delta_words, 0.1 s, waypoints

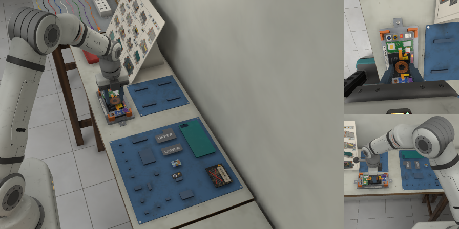R -202 924 994, -1 100 -1, 93 1 38, 43. Camera 965, 1 71 70, 100 -2 0

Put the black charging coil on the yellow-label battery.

R down 7 tipaway 0 close 4
